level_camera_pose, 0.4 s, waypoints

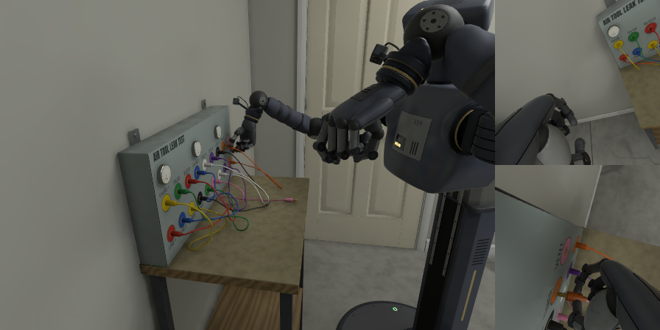R -81 352 1121, -62 46 -64, 15 87 48, 1, tips 17 34 106, 23 56 108, 7 45 63, -10 43 56, -22 42 51. L 156 181 462, 0 100 0, 99 0 15, 11, tips 18 -28 106, 17 -66 108, 6 -43 74, -10 -40 66, -22 -39 59. Base. Camera 1369, -2 35 94, 100 5 0
R480588530438546436515587548001t500500500i500500500m500500500r500500500l500500500 L539545366500600500599500515011t500500500i500500500m500500500r500500500l500500500 B500500500

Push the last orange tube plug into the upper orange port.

R479588530437547438518586547000t503512493i499488492m500499500 L539545365500600500599500515012i500501500r500500499
